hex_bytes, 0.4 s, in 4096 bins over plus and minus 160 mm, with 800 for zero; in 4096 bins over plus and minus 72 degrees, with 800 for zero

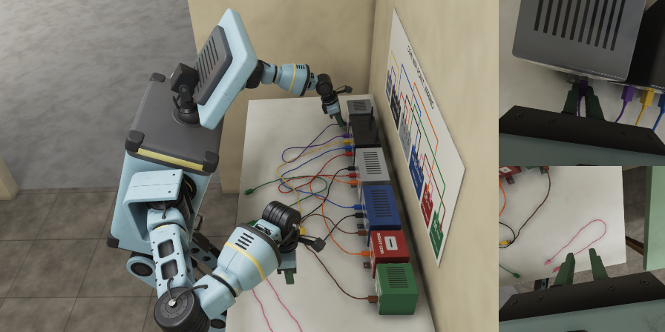R 10 1021 749, 6 100 -2, -6 -1 -100, 28. L 282 1218 1668, 36 93 -2, -5 0 -100, 14. Base. Camera 2042, -6 65 76, 100 9 0

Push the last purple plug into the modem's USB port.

800800800800800800BF18857FE838800800800FFF7FC7FF802
